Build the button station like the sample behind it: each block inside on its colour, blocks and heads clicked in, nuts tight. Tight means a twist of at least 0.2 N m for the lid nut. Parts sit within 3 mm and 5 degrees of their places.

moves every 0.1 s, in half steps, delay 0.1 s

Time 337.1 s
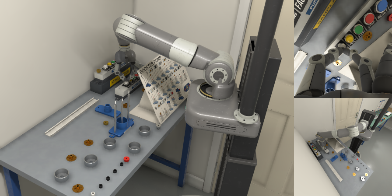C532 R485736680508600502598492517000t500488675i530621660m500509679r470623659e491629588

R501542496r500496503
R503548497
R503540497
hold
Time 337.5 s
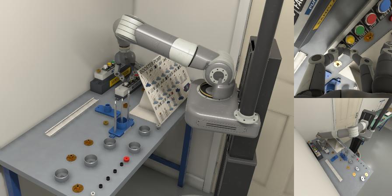C532 R485738680507600503598493517000t500487675i530616665m500510678r470618662e491630589

hold
R504528495t500503499i500503498m500492497
R504516495t500495500i500507494m500502499r500503498
R504500495t500486501i500509492m500513500r500506496
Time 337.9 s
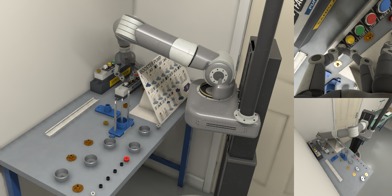C532 R485738680507600502598493517000t500487675i530616664m500510678r470618662e491630589

R504486493t500484501m500518500r500506495
R499478483500496500500t500483502
R489478469500492500500t500491500
R478488449500486500500t500497500
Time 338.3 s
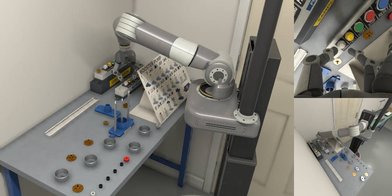C532 R485735677507600502598493519031t500471676i530624657m500526678r470624657e491627587

R469498430500480500500e494482439
R456506411497476501500e493484427
R447510400497474501500
R442512396499472502500
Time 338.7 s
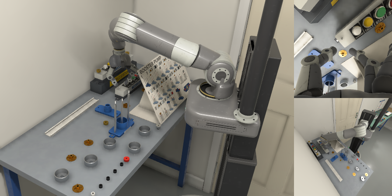C532 R477735661506600502594493534035t500470676i530624657m500528678r470625657e490623574

R442512398499470502500
R445514395498470499500
R450514392498470499500
R464514386499470502500e516486421
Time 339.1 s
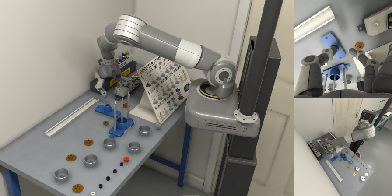C532 R465737638505600503584494555035t500470676i530624657m500528678r470625657e491619557

R482514383499472502500e522482423
R500516393497474501500e525480432
R510520407497478501500
R515528425497484501500
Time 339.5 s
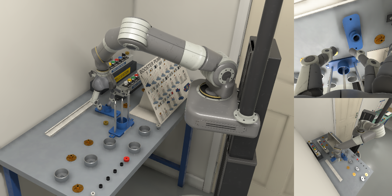C532 R462741614503600503570495571035t500470676i530624657m500528678r470625657e496615541

R515530446497488501500
R510532468498492499500
R504528487
R502518494
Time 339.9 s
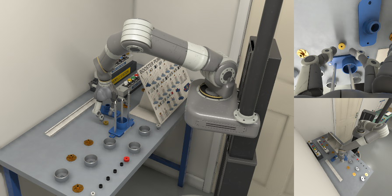C532 R464747603502600503564496577035t500470676i530624657m500528678r470625657e498615534

hold
hold
hold
hold
R500506500
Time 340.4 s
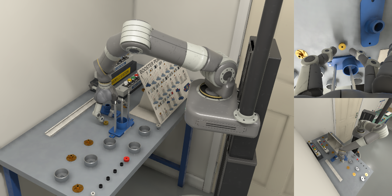C532 R464749603502600503564496576035t500470676i530624657m500528678r470625657e498616534

R500514500
R500520500
R500522500
R502520501
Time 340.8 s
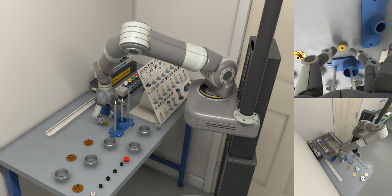C532 R464751603502600503564496576035t500470676i530624657m500528678r470625657e497617535

R500516500
R500510500
R500504500
R500502500
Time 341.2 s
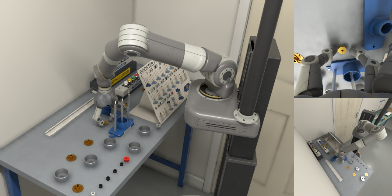C532 R464755603502600503564496576035t500470676i530624657m500528678r470625657e496620535

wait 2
Rt500504500m500496500
Rt500505500
Rt500505500m500496500
Rt500505500m500496500
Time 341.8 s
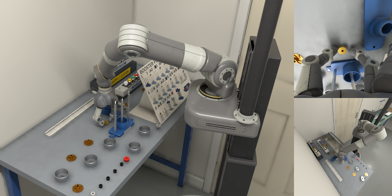C532 R464755603502600503564497576030t500472676i530624657m500525678r470625657e495620535

Rt500505500m500496500
Rt500505500m500496500
Rt500502499m500498499r500500501
Rt500504498i500496503m500493497r500496504
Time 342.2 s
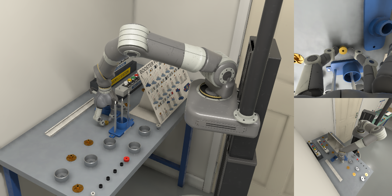C532 R464755603502600503564497576023t500476676i530624657m500523678r470625657e495620535

Rt500507497i500493506m500487495r500493506
Rt500508497i500492506r500490508
Ri500492506r500491507
Ri500492506r500494504
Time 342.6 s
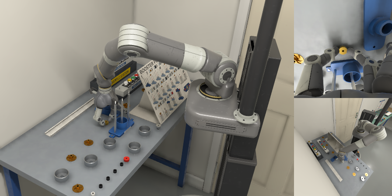C532 R464755603502600503564497576021t500477675i530618662m500521677r470616664e495620535

R500496500i500492505m500488496r500497502
R500482500i500492505
R499464502i500492505
R497446510i500492505r500503498
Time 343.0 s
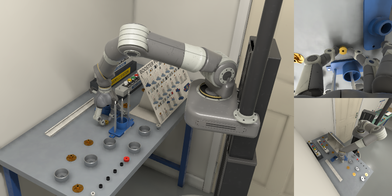C532 R464754603502600503564496576021t500477675i530609668m500521677r470605672e496619535

R495436524i500492504
R489444557i500492504e499482529
R482458593i500493503e482502557
R480470611500504500500
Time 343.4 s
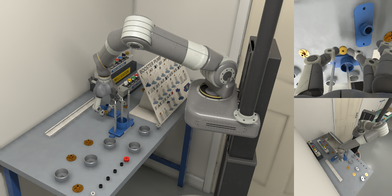C532 R463742609502600503564496576021t500477675i530599674m500521677r470605672e498613538

R487476615500510500500
R502482616500526500500
R514488615500542500500
R530490614500550500500
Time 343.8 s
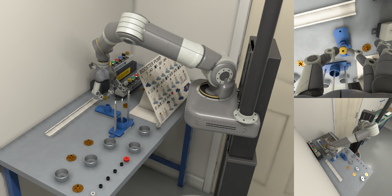C532 R461736634503600502572496570021t500477675i530595676m500521677r470606672e493616555

R540490609501550503500
R548492596501546503500e491526562
R548496582502540501500
R542504566500532500500
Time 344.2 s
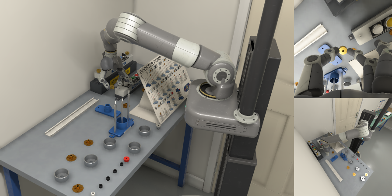C532 R469734657503600501592497539021t500477675i530595676m500521677r470606672e490622571

R534508552500526500500
R523512532502516501500
R508516513502506501500
R503514503
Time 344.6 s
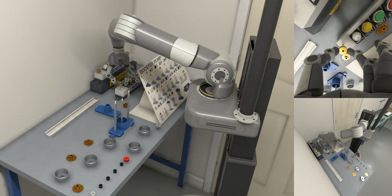C532 R476736669503600500598497520021t500477675i530595676m500521677r470606672e490626580

R501508503
hold
hold
R501498498500502500500
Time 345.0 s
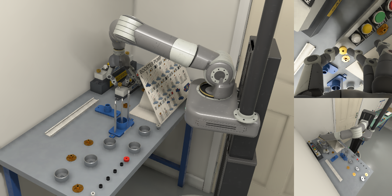C532 R477738670503600501598496519021t500477675i530595676m500521677r470606672e490628581

hold
R500500500
hold
R498502499503500499500
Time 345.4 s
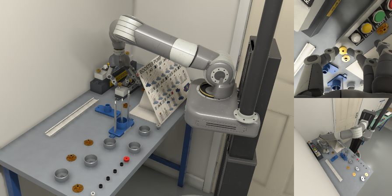C532 R477738670503600501598496518021t500477675i530595676m500521677r470606672e490628580

R496506499504500499500
R496510499
R500512500
R502510501
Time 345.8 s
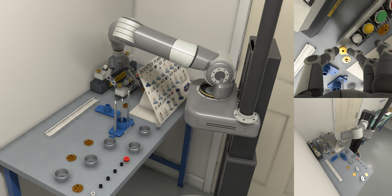C532 R476739669504600503598496518021t500477675i530595676m500521677r470606672e489629579

R502510501
R500508500
hold
hold
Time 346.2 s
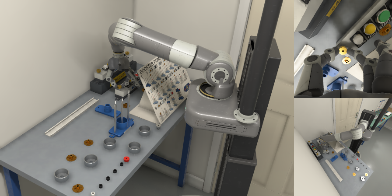C532 R476742669504600502598496518020t500477675i530595676m500521677r470606672e489630580

hold
R502500501499518502500t500506498m500491497r500502499
R504500501499538504500t500502499m500497499r500501500
R504500501499546504500t500499500m500501500
R504500501499546504500t500498500m500502500
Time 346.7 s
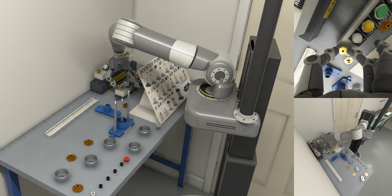C532 R476741669503600502600497505021t500476675i530595676m500521677r470607671e488631580

R504502501499546504500m500502500
R503502499499546504500e494520492
R501500498501546504500i500502499r500502499
R502500501501542503500
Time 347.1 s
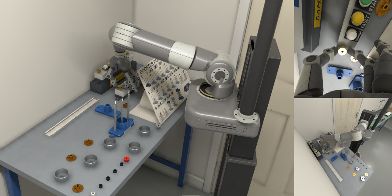C532 R477742670500600500595500470026t500474676i530595676m500523677r470606672e487634579

R510502516499524502500
R513502531499508502500
R494502532
R471500518t500499500i500512494m500501500r500508494
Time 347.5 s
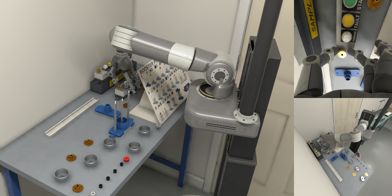C532 R478742673499600501587502451026t500474676i530596675m500523677r470607671e487637581

R474500496i500519489r500509493
R491500481r500510493
R488500471i500512492m500497500r500509493
R480500469i500507495
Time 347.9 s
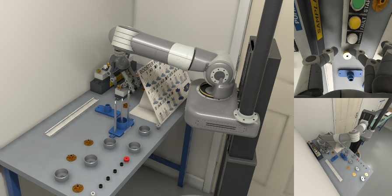C532 R475742674499600501587501451031t500473676i530612666m500528678r470615665e487638581

R473500473m500494499
R479500479m500490498
R517500472m500488497e497496470
R556500463m500488497e499482462
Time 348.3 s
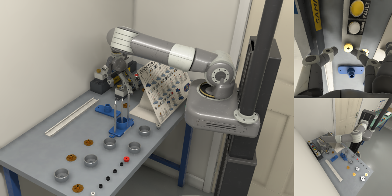C532 R471742668499600501587502451034t500473676i530619662m500531679r470621660e486637577

R546500481i500502499m500496499r500501499
R515500511i500503498m500502501r500502498
R512502535t500504499m500504501
R524500539
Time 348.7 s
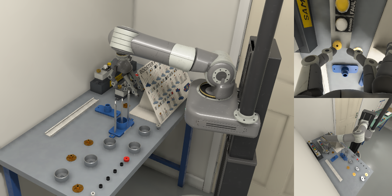C532 R477742664497600501587503452028t500469677i530621660m500521677r470622660e486635573

R534500532t500506499
R529500522t500509498
R486500525t500511497
R443500528t500510497
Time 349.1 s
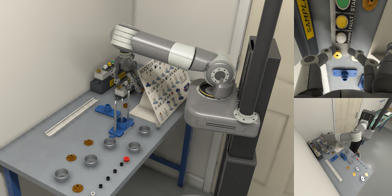C532 R482742671498600501587502451033t500468677i530622660m500524678r470623658e487636579

R452500512t500504499i500501499
R483500488t500498501i500502498r500501499
R490498472
R481500467t500497501
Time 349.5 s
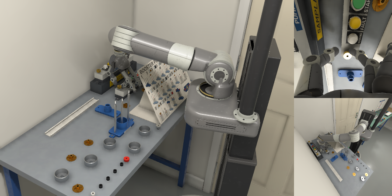C532 R475742674499600501587501451028t500476675i530622659m500528678r470623658e487638581

R474502475m500494499
R479502481m500491498
R517500472m500489498
R554500462m500489497e500482460
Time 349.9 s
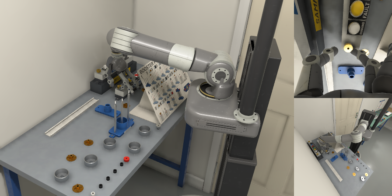C532 R471742668499600501587501451034t500474676i530624658m500531679r470624658e486638577

R546498481m500496499e501490484
R517498514m500502500
R512502535m500503501
R524500539t500504499m500503501
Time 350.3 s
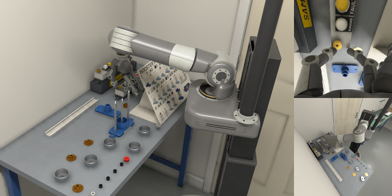C532 R477742664498600501588502452029t500470677i530624658m500522677r470624657e486635573

R535500530t500506499
R529500522t500509498
R486500525t500511497
R442500530t500510497
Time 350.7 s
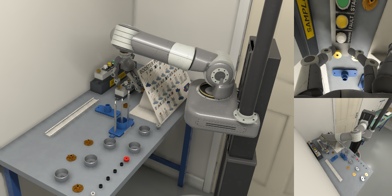C532 R482742671498600501587502451033t500468677i530624658m500525678r470624657e487636579

R452500512t500504499i500501500
R483500488t500499501r500501500
R490500472t500497501
R483500467m500496499
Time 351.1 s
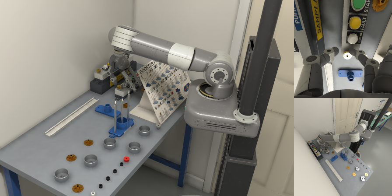C532 R475742674499600501587501451029t500476675i530625657m500528679r470625657e487638581

R474502475i500501499
R479500481i500502498m500491498
R518500470m500489497
R554500462m500488497e499480462
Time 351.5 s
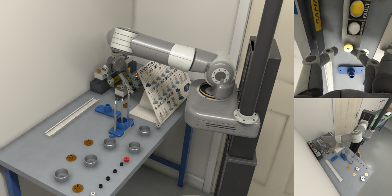C532 R471742668499600501587501451034t500474676i530623659m500531679r470623658e486638577

R545498483i500503497m500496499
R517498514m500502501
R513502533
R524500539t500504499m500503501
